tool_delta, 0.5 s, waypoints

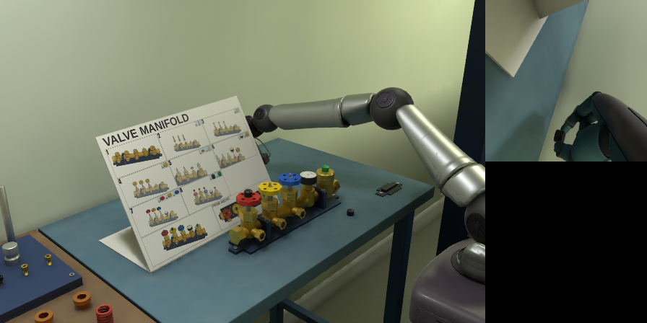R -105 588 1451, -33 65 69, -90 0 -43, 4, tips 15 34 124, 15 61 125, 6 44 67, -10 40 59, -21 39 54. Base. Camera 632, 0 38 92, 100 1 0

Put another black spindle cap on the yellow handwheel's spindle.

R503428409488513500496t501511497i502490497m500501496r499502497l500501498
